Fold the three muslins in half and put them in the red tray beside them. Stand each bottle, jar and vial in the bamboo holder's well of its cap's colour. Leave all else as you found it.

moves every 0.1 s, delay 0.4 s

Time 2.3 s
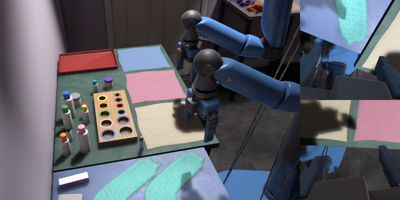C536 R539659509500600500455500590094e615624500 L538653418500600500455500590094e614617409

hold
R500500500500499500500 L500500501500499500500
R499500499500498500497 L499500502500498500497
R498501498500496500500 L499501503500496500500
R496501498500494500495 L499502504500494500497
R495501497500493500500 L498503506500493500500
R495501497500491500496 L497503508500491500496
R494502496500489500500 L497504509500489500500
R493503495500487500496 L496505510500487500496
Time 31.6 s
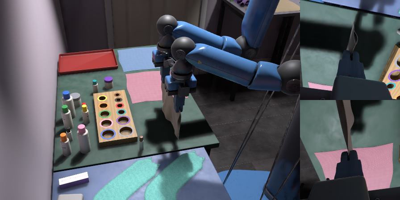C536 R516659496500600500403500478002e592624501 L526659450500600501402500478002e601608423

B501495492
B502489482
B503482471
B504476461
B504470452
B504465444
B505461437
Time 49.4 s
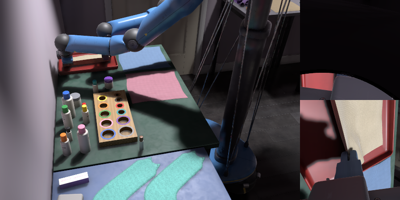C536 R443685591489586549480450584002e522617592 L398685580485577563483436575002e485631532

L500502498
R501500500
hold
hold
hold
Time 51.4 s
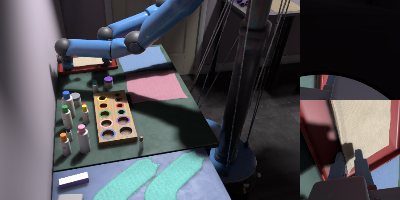C536 R445687586489586549480450584018e520612589 L399687574486577562482436575018e487632529

R502486492 L503487490
R502491495 L502493494
hold
hold
hold
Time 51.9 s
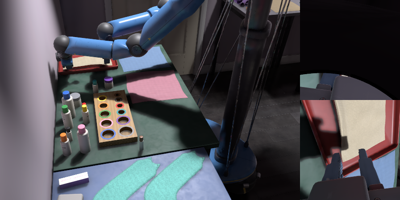C536 R445680582489587549480450584030e523615588 L400681569485577562482436575030e489635527

hold
hold
R500498500 L500497500
R500493500e501495500 L500493500e500494500
R500486500e501487500 L500486500e500487500
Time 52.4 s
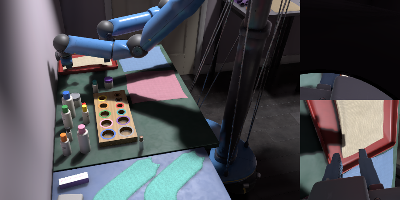C536 R446678580489587549480450584030e523615587 L401679568486577562482436575030e489635526

R500481500e501482500 L501480500e501482500
R501476500e501483501 L501475500e501481500
R501477500e501483501 L501477500e500481500
R500480500e501482500 L500480500e500481500
R500483500e500482500 L500483500e500481500
R500482500e501482500 L500482500e500481500
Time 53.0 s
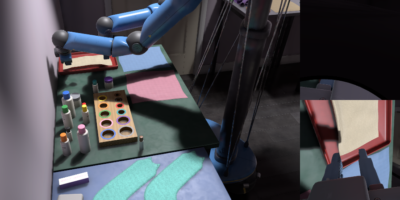C536 R446673580489586549480450584030e523610587 L401674568486577562482436575030e489630526

R500480500e501482500 L500481500e500481500
R501481500e501482500 L501481500e500481500
R501482500e500481500 L501482500e501481500
R500481500e500481500 L500481500e500480500
R500481500e500481500 L500482500e500481500
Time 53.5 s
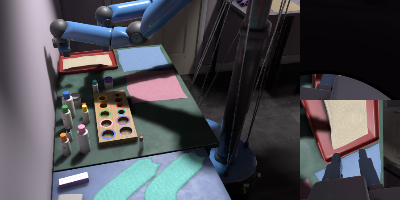C536 R446661580489587549480450584030e523600587 L401662568486577562482436575030e489620526

R500482501e501481500 L500481500e500481500
R500482500e500481500 L500481500e501481500
R500484500e500481500 L500484500e500481500
R501490500e500483499 L501490500e501484500
hold
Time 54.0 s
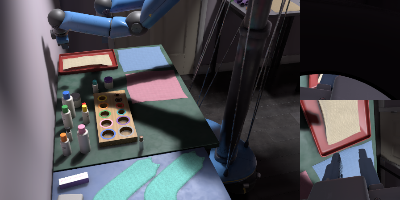C536 R446651580489587549480450584030e523590587 L401652568486577562482436575030e489609526

R500499500
hold
hold
hold
R504500502499500500500 L504499502499500500500
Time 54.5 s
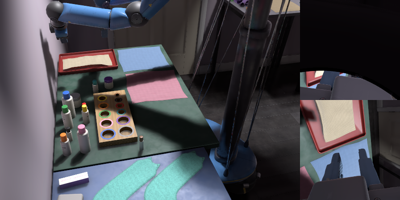C536 R446645580489586549480450584030e523581587 L401645568486577562482436575030e489601526

R510501504498500500505 L510499505497500499505
R517502508496500499500 L517500508495500499500
R522503511495500499511 L522500511493500499511
R528505514494500499500 L529502514490500498500
R534507516492500498505 L534503516489500497505
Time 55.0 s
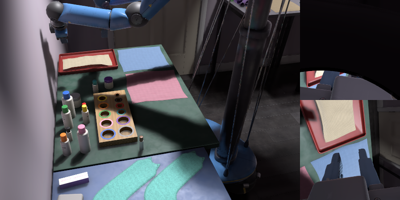C536 R446645581489587548480450584030e524583588 L401646568486577562482436575030e490602527

R538508518491500498500 L537505518488500497500
R539509518492500498503 L538507519488500497503
R538511518492500498500 L538508519488500497500
R537512517492500498500 L537508518489500497500
R537512517492500498500 L537509518490500497500
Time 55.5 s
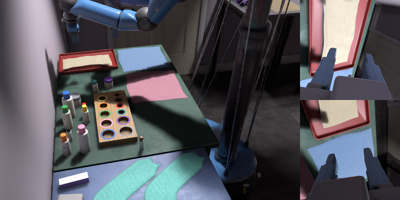C536 R460647587491592539479460589046e538602597 L415647574488586550480449584046e499609532

R537513517492500497500 L536510518490500497500
R536514517493500497500 L536513518490500497500
R536515516493500498500 L535515518490500497500
R536517516493500498500 L535518517491500497500
R534518516493500498500 L534519517491500498500
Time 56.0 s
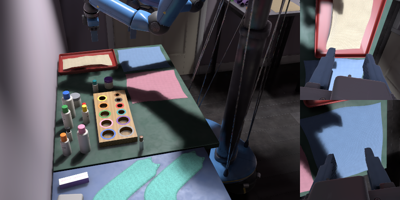C536 R481653596493597523477476594049e557617609 L435651584493595530478469593049e511615538

R533518515494500498500 L533522516492500498500
R531518514495500498500 L530522515493500498500
R526516512495500499500 L525520512494500498500
R520514509496500499500 L520516510496500499500
R514510506498500499500 L514512507497500499500
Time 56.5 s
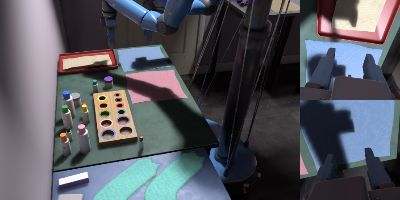C536 R500662605497600509476490597049e577623618 L455660594497599511477488596049e521618543

R509506504499500499500 L509508504
R505503502 L504503503
L501501501
hold
hold
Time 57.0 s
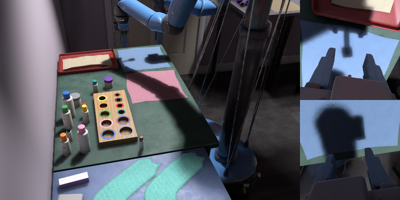C536 R513670611499600501476499597049e592625622 L467670600500600501476499597049e526619545

hold
hold
hold
L499499500
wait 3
R500503500 L500503500499501500500
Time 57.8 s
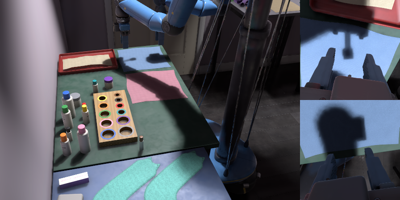C536 R515671612500600501476499597049e593625622 L468671601500600501476499597049e526619545

R500507500 L500507501
R499512500499501500500 L500512501
R499516499 L500516500500501500500
R499518499500501500500 L499519500
R499519499500501500500 L499519500500501500500
R499519499500501501500 L499519501
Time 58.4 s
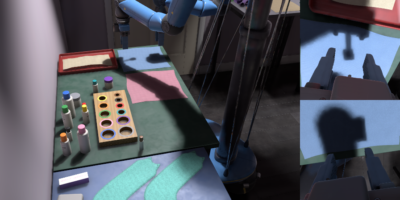C536 R515673612500600501476499597049e593625622 L468672601500600500477500597049e526618546

R499519499500501501500 L499520501500501500500
R500518499500501500500 L500519500
R499516499499501500500 L500517500500501500500
R499513499 L500513500
R500509500500501500500 L500509500500501501500
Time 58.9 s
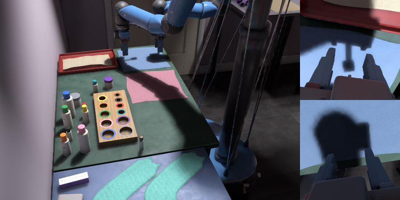C536 R514683611500600500478500598049e593625622 L468683601500600500479500598049e525618546

R500504500 L500504500
hold
hold
hold
R500502500 L500501500
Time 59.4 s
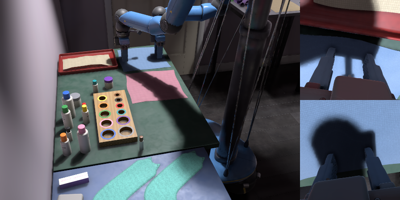C536 R513691611500600499480501598049e592625622 L467691601500600499480501598049e524618547

R500503500 L500502500
R500504500 L500502500
R500504500 L500501500
R500505500 L500501500
R500504500 L500502500
L499503500
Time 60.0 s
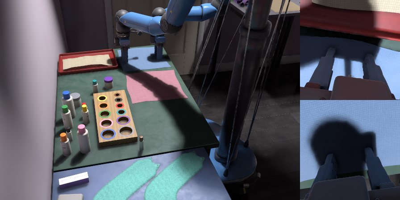C536 R513692611500600500480500598049e592625622 L467692601500600499481501598049e524617547

L499503500
hold
L499504500
R500503500
hold
R500504500 L499503500
hold
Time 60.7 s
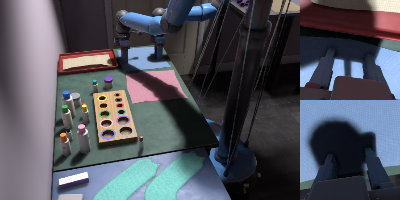C536 R513692611500600500480500598049e592625622 L468692601499600500481500598049e524617548

hold
R500504500500500500497 L499503500500500500497
hold
L499504500
L500504500500500499497
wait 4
R500503500499500500495 L500504500500500500497
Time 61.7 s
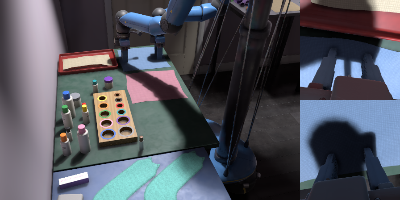C536 R513692611500600500480500598047e592625622 L467692601500600500481500598044e524617548

R500504500
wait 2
R500504500500500500496 L500504500500500499496
hold
R500504500499500500497
L500504499500500500500
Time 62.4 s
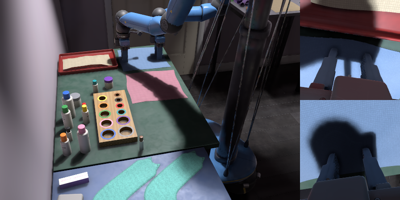C536 R513692611500600500480500598042e592625622 L467692601499600500481500598042e524617548

R500504500500500500497 L500504499500500500496
hold
hold
hold
R501504500499500500496 L500504500500500499495
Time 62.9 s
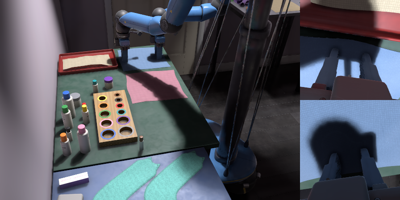C536 R513692611500600500480500598036e592625622 L467692601500600500481500598038e524617548

hold
R501504500500500500495 L500504500500500500496
hold
L500504499500500500497
R500505500
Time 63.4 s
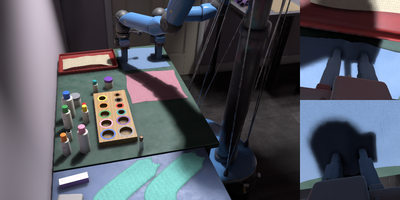C536 R513692611500600500480500598031e592625622 L467692602500600500480500598031e524617548

R500505500499500500496 L500505499500500499497
hold
R501504500500500500495 L500504500500500500495
hold
R501504500500500500495 L500504500500500500496
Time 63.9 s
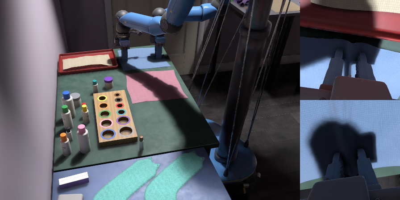C536 R513692611500600500480500598023e592625622 L467692601499600500480500598023e524617548

hold
R501505500499500500493 L500505499500500499492
R501505500499500500493 L500504499500500499492
L500504500499500500495
R501504501500500499495
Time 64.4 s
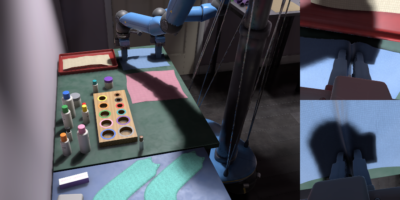C536 R513692611499600500480500598014e592625622 L467692601499600500480500598015e524617548

L500505500
R500505500
L500504500
hold
hold
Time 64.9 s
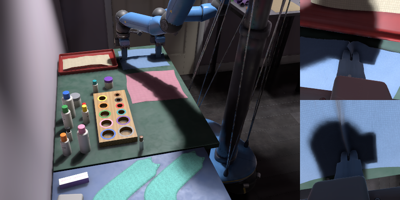C536 R513692611500600500480500598002e592625622 L467692601499600499480501598002e524617548

hold
R501503501 L500502500501500499500
R501501501 L500500500
R501498500 L500497500500500499500
R501495500 L500494500
R501491500 L500490500
R501489500 L501488499
